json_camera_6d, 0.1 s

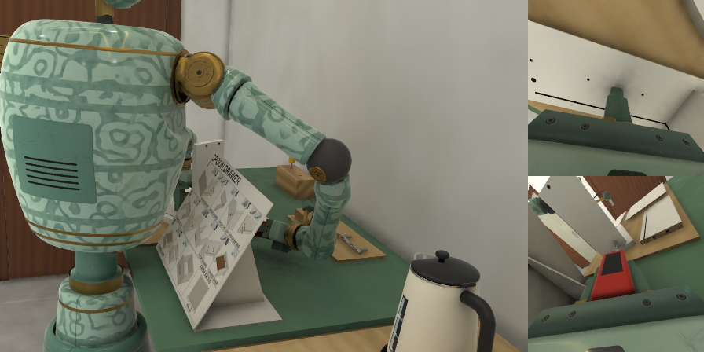R -19 137 1566, -73 -10 67, 63 28 72, 42. L -255 93 1769, -7 96 28, 77 23 -60, 0. Base. Camera 644, 7 -96 -28
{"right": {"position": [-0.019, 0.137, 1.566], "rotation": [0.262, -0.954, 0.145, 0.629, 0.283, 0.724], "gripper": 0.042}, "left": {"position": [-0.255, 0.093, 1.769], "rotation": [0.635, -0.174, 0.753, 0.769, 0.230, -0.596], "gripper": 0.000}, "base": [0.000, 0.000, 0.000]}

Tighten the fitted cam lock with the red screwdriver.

{"right": {"position": [-0.023, 0.132, 1.571], "rotation": [0.264, -0.954, 0.143, 0.628, 0.283, 0.725], "gripper": 0.032}, "left": {"position": [-0.257, 0.105, 1.772], "rotation": [0.634, -0.168, 0.755, 0.770, 0.232, -0.595], "gripper": 0.000}, "base": [0.000, 0.000, 0.000]}
